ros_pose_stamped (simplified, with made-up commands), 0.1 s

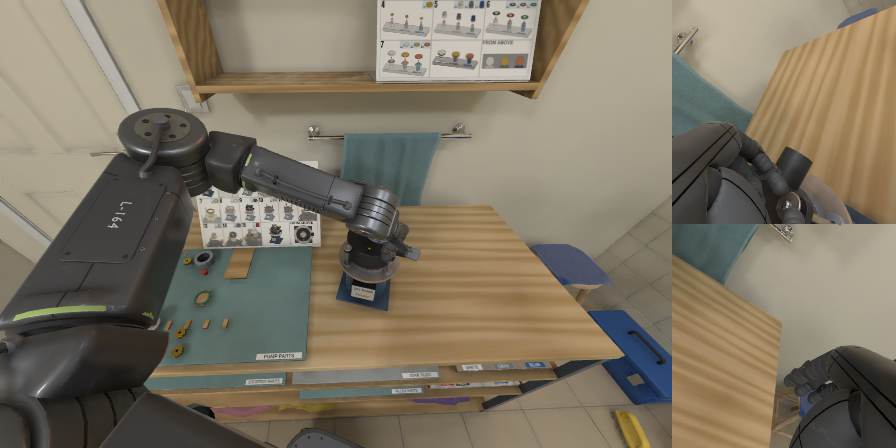R 419 -385 383, 0 0 -100, 100 0 0, 81, tips 13 -10 103, 18 89 104, 3 90 105, -11 90 102, -24 88 86. L 492 7 216, 0 0 -100, -93 38 0, 6, tips 16 -25 91, 15 -51 91, 5 -37 54, -9 -36 48, -18 -35 43. Base. Head 18 42. Camera 132 24 612, 71 23 -67, 31 -95 0
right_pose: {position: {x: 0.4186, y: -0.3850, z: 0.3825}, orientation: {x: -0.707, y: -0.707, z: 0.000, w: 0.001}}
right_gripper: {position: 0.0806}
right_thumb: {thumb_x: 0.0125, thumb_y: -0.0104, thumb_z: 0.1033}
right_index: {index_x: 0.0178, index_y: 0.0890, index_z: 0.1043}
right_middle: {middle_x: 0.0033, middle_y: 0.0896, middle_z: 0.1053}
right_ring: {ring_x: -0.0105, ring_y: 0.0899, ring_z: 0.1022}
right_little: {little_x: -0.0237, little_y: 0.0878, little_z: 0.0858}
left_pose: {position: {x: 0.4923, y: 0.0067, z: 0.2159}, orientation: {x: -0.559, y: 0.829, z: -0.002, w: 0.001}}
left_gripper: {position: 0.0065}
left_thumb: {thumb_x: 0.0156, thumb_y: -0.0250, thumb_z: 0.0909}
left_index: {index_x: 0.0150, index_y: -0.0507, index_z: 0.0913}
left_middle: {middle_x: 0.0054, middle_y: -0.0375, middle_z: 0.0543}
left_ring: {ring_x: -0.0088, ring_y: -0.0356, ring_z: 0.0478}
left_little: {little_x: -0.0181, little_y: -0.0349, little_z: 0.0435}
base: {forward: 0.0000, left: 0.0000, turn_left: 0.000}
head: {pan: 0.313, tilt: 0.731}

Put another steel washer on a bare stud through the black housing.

right_pose: {position: {x: 0.4186, y: -0.3848, z: 0.3825}, orientation: {x: -0.707, y: -0.707, z: 0.000, w: 0.001}}
left_pose: {position: {x: 0.4918, y: 0.0073, z: 0.2112}, orientation: {x: -0.558, y: 0.830, z: -0.001, w: 0.001}}
left_gripper: {position: 0.0000}
left_thumb: {thumb_x: 0.0158, thumb_y: -0.0302, thumb_z: 0.0887}
left_index: {index_x: 0.0159, index_y: -0.0458, index_z: 0.0888}
left_middle: {middle_x: 0.0054, middle_y: -0.0375, middle_z: 0.0542}
left_ring: {ring_x: -0.0089, ring_y: -0.0358, ring_z: 0.0476}
left_little: {little_x: -0.0177, little_y: -0.0349, little_z: 0.0433}
